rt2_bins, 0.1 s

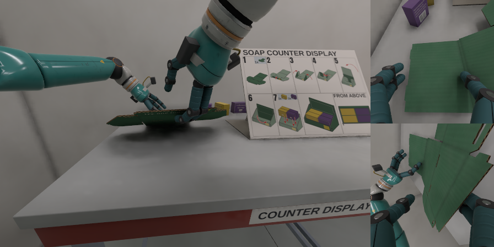R 474 66 119, 51 51 -69, -49 -48 -73, 66, tips 0 -42 146, 12 41 146, -12 41 146. L 706 175 32, 30 -61 -74, -95 -29 -15, 106, tips 0 63 146, 12 -61 147, -12 -60 146. Base. Head 7 19. Camera 196 11 161, 94 11 -32, 12 -99 0

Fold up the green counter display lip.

0 128 128 128 128 128 128 122 128 128 128 128 128 128 128 128 128 129 128 126 128 128 128 39 128 128 128 128 128 128 128 128 128 128 128 128 128 128
